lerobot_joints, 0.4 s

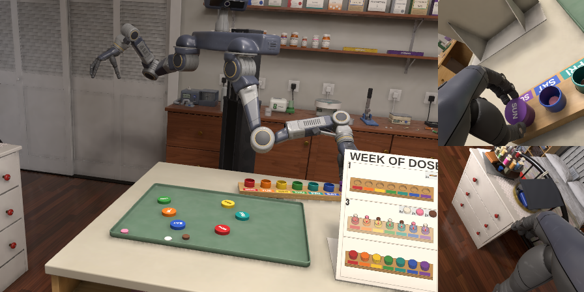R joints 80 78 -53 115 68 -100 36, 419 -369 1101, 0 0 -100, 97 -26 0, 96, tips 15 -12 123, 21 106 124, 4 106 125, -13 107 122, -28 104 102. L joints 97 36 46 79 25 -95 -76, -70 665 859, 11 20 -97, -50 -83 -23, 35, tips 15 -20 124, 24 -70 125, 6 -70 125, -10 -43 56, -22 -42 51. Torso joints 576. Base. Camera 1013 1368 1290, -57 -77 -27, -81 58 7
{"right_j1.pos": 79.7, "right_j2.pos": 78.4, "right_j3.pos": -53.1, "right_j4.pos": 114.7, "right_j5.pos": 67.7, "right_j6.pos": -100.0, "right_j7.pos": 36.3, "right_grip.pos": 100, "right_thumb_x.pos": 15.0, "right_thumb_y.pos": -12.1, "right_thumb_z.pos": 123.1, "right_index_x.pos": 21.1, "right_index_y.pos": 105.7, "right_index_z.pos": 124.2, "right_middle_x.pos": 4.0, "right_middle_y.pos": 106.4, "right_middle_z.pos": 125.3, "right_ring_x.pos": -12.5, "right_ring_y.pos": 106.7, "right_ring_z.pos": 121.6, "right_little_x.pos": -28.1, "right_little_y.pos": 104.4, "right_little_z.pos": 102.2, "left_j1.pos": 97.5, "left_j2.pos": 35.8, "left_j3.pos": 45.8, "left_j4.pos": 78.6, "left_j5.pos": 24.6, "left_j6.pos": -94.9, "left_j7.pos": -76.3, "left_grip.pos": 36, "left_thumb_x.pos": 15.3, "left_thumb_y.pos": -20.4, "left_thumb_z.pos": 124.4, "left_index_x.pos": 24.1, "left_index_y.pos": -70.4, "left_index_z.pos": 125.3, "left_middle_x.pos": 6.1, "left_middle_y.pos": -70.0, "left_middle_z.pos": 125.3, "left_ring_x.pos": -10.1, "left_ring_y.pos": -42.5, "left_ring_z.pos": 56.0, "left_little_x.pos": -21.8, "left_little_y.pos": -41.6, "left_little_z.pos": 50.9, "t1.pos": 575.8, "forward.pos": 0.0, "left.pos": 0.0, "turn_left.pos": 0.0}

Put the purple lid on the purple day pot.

{"right_j1.pos": 79.7, "right_j2.pos": 78.4, "right_j3.pos": -53.1, "right_j4.pos": 114.7, "right_j5.pos": 67.6, "right_j6.pos": -100.0, "right_j7.pos": 36.3, "right_grip.pos": 100, "right_thumb_x.pos": 14.9, "right_thumb_y.pos": -12.0, "right_thumb_z.pos": 123.1, "right_index_x.pos": 21.1, "right_index_y.pos": 105.6, "right_index_z.pos": 124.3, "right_middle_x.pos": 3.9, "right_middle_y.pos": 106.3, "right_middle_z.pos": 125.3, "right_ring_x.pos": -12.6, "right_ring_y.pos": 106.7, "right_ring_z.pos": 121.6, "right_little_x.pos": -28.2, "right_little_y.pos": 104.3, "right_little_z.pos": 102.2, "left_j1.pos": 96.9, "left_j2.pos": 37.4, "left_j3.pos": 42.7, "left_j4.pos": 77.5, "left_j5.pos": 18.7, "left_j6.pos": -94.9, "left_j7.pos": -73.3, "left_grip.pos": 21, "left_thumb_x.pos": 16.3, "left_thumb_y.pos": -34.8, "left_thumb_z.pos": 121.3, "left_index_x.pos": 22.9, "left_index_y.pos": -61.9, "left_index_z.pos": 123.5, "left_middle_x.pos": 6.1, "left_middle_y.pos": -62.7, "left_middle_z.pos": 123.3, "left_ring_x.pos": -10.5, "left_ring_y.pos": -42.0, "left_ring_z.pos": 56.7, "left_little_x.pos": -21.4, "left_little_y.pos": -41.6, "left_little_z.pos": 50.9, "t1.pos": 575.8, "forward.pos": 0.0, "left.pos": 0.0, "turn_left.pos": 0.0}
